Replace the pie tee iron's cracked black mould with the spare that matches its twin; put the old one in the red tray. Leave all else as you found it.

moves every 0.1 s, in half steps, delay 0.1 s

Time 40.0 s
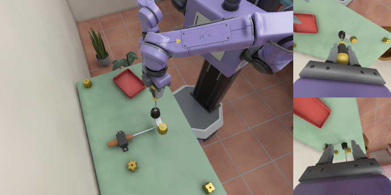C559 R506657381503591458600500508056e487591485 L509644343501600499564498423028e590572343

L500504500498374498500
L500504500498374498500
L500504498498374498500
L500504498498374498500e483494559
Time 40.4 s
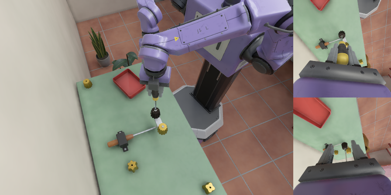C559 R506657382503591458600500508056e487590485 L508644343502600500599498483028e588569355

L502504498498382498500
L502504500498418498500
L502504500
hold
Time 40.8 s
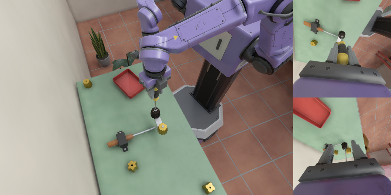C559 R506657381503591458600500508056e487590485 L508644342502600501583498556028e585568364

hold
L502496498
L502488500500508498500
L502486500500546498500
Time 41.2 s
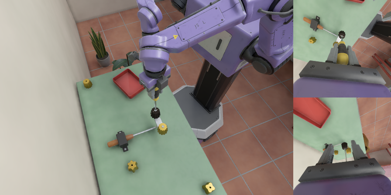C559 R506657381503591458600500508056e487590485 L508644342502600501577498563028e585568365

L502490502500590498500
L502498502502622500500
L502500500502630500500e519506437
L502500500502630500500
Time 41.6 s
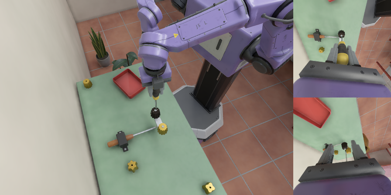C559 R506657381503591458600500508056e487590485 L508642343503600500597497522028e587568360

L502498500500630500500
L502498500500630500500e514520435
L502498502502630500500
L502500500502630500500
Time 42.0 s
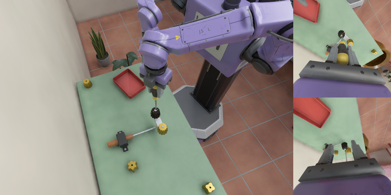C559 R506657381503591458600500508056e487590485 L509642342502600498575497434028e590570348

L500500498502630500500e508530435
L500500498500630500500
L500500500500630500500
L502500500500630500500e503542444
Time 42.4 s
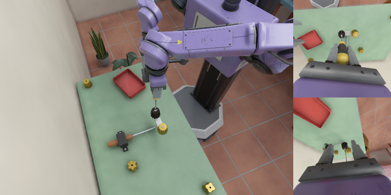C559 R506657381503591458600500508056e487590485 L509642342500600498512498401028e591576336

L502500500500630500500
L500498498500630500500
L500500498500632500500e493546454
L500500500500632498500
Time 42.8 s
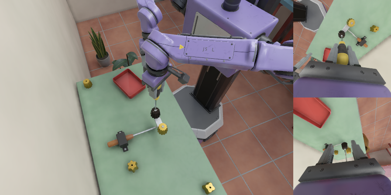C559 R506657381503591458600500508056e487591485 L509642342498600499427498432028e592583326

L500500500500630500500
L498500500500630500500e488548467
L498500500500630500500
L498500500500630500500
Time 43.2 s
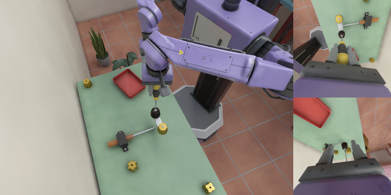C559 R506657381503591458600500508056e487590485 L509642342498600500400498509028e590592319

L498500500500630500500e485550477
L500500500500630500500
L500500500502630498500
L500498502500630498500e479548487
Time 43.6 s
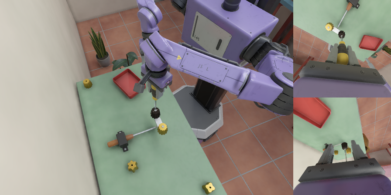C559 R506657381503591458600500508056e487590485 L508642342499600501440499580028e587601315

L498498502500632500500
L498500502500632500500
L500500502502630500500
L500500502502630498500e480544497
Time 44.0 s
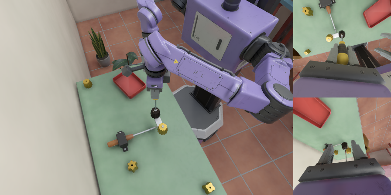C559 R506657381503591458600500508056e487590485 L508642342501600501519499598028e584609313

L500500502500624500500
L500504502500596500500
L500506502500560500500
L502510502500528500500
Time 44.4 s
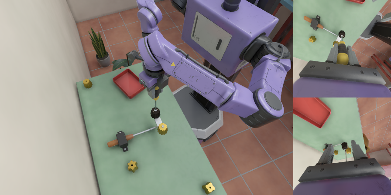C559 R506657381503591458600500508056e487590485 L508643342502600501579498562028e580617312

L502512500500504500500
L500510500500458500500
L500504500500414498500e512478499
L500504500500384498500
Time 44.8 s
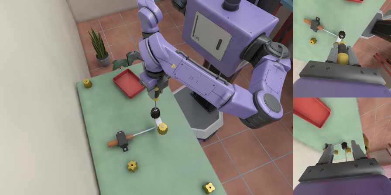C559 R506657381503591458600500508056e487590485 L508644342501600501574499567028e580618312

L500504498500374498500
L500504498502372498500
L502504498502372498500e520458505
L502504500500374498500
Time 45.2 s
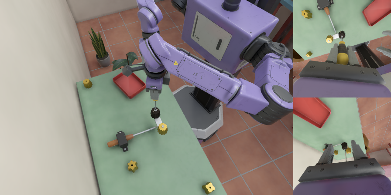C559 R506657381503591458600500508056e487590485 L508644342500600501505499600028e583611312

L502504500500374498500
L502504500500374498500e517458511
L502504500502374500500
L502504500502374500500
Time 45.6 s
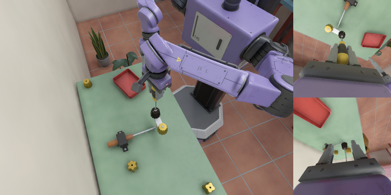C559 R506657381503591458600500508056e487590485 L508644342499600501432499573028e587603314

L500504500502374500500e513458519
L500504502500374498500
L498504502500374498500
L500504502500374500500e510456530
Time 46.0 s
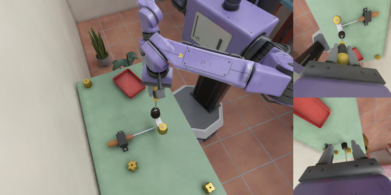C559 R506657381503591458600500508056e487590485 L509644342498600500400498503028e590595317

L500504502500374500500
L500504500500374502500
L498504500500374500500e504458538
L498504500500374500500
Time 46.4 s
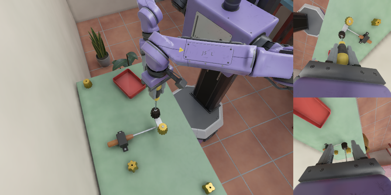C559 R506657381503591458600500508056e487591485 L509644342499600499429498430028e591586324

L498504500500374500500
L498504500498374500500e499460550
L498504500498374500500
L498504500498374500500
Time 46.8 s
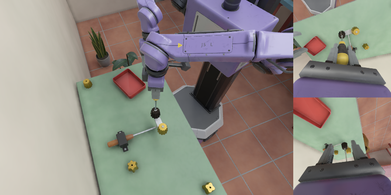C559 R506657381503591458600500508056e487590485 L509644342500600499490499400028e591579332

L500504500498374500500e493468558
L500504500498374500500
L500504498498376500500
L498504498498376498500
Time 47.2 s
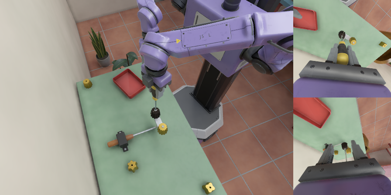C559 R506657382503591458600500508056e487590485 L509644343501600499572498431028e591573342

L498504498498374498500e485482561
L500504498498374498500
L500504498498374500500
L502504498498374500500
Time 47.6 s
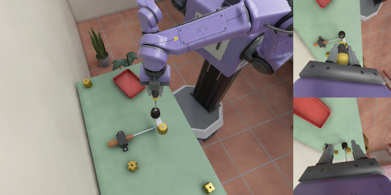C559 R506657381503591458600500508056e487590485 L508644343502600500600498503028e588569353

L500504498498382498500
L500504500498418498500
hold
L502504500
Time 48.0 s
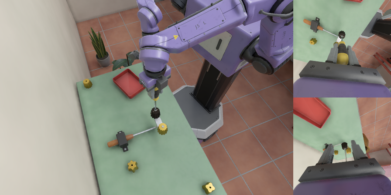C559 R506657382503591458600500508056e487590485 L508644342502600501578498562028e586568363

hold
hold
L502496500
L502488500500508498500
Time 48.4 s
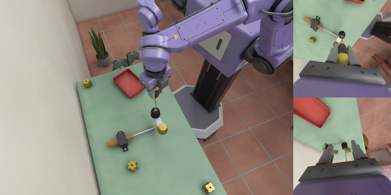C559 R506657381503591458600500508056e487590485 L508644342501600501577499564028e586568364

L502486500500546498500e509502473
L502490500500590498500e511504451
L502498500502622500500
L500498500502630500500
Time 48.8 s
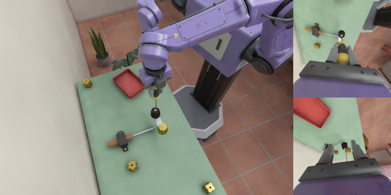C559 R506657381503591458600500508056e487591485 L508642342502600500595498533028e587568360

L500500502502630500500
L502498502500630500500e515516437
L502500502500630500500
L502498500500630500500
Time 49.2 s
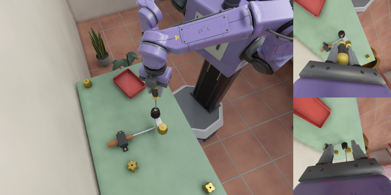C559 R506657381503591458600500508056e487590485 L508642343502600498587498451028e589570349

L502500498502630500500e508530435
L502500498502630500500
L502500498500630500500
L502498500500630500500e503538442
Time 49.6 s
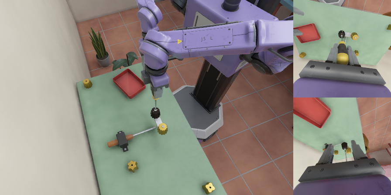C559 R506657381503591458600500508056e487591485 L509642342500600498523498403028e591575337

L500500500500630498500
L500500500500630498500
L500500498500632500500e495546452
L500500500500632500500
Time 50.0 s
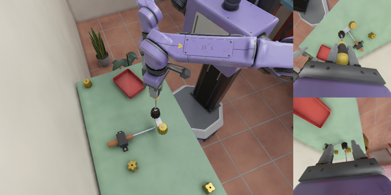C559 R506657381503591458600500508056e487590485 L509642342499600498443498418028e591582328

L500500500502630500500
L500500500500630500500e490550464
L498498500500630500500
L498500500500630500500
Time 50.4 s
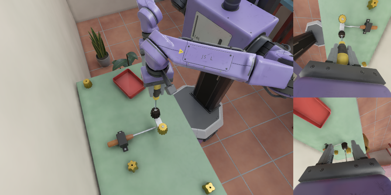C559 R506657381503591458600500508056e487590485 L509642342498600500401498488028e590591320

L498500500502630500500e485548477
L500500500502630500500
L500500500500630500500
L500500500500630500500e481546485
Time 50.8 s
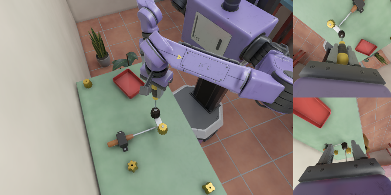C559 R506657381503591458600500508056e487591485 L508642342499600502424498565028e588600315

L498500502500632500500
L498500502500632500500
L500500502500632500500e478546493
L500498502500630500500
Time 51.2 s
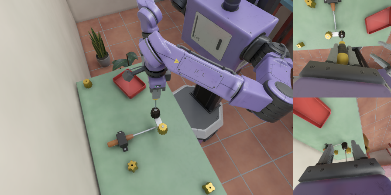C559 R506657381503591458600500508056e487590485 L508642342500600502488498599028e584608313

L500500502500630498500
L500500502500624498500e476544501
L500504502500596500500
L500506502502560500500
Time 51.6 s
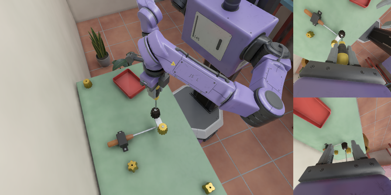C559 R506657381503591458600500508056e487590485 L508642342502600501565498576028e580616312

L500510500500528500500
L502510500500502500500
L502508500500458500500
L502506500500414498500
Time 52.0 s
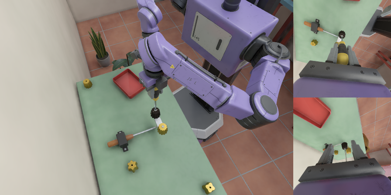C559 R506657381503591458600500508056e487590485 L508643342501600501582499558028e579620312

L500504500500384498500
L500504500500374498500e520458501
L500504500500372498500
L502504498502374498500
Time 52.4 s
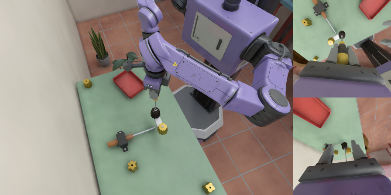C559 R506657381503591458600500508056e487590485 L508643342500600501525499597028e582614312

L502504498502374500500e520460505
L502504500502374500500
L500504500500374498500
L500504500500374498500e515458513
